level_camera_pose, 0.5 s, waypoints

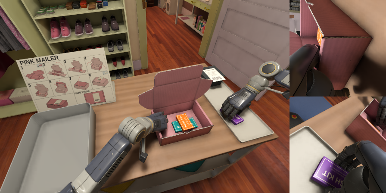R 409 561 377, 2 100 -5, -90 0 -43, 45, tips 16 16 124, 21 76 126, 4 76 125, -12 75 122, -27 73 110. L 20 559 339, -17 79 59, -98 -8 -17, 40, tips 15 -19 124, 21 -74 125, 4 -74 125, -12 -75 122, -28 -77 109. Base. Camera 584, -4 73 68, 100 5 0
R602640344502600495410500457045t500500500i500500500m500500500r500500500l500500500 L505640335483579559402492483040t500500500i500500500m500500500r500500500l500500500 B500500500

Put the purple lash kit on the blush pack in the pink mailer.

R600628344501600495404500473031t500513498i500493499m500496499r500498500 L505640335483579559402492483041l500499500
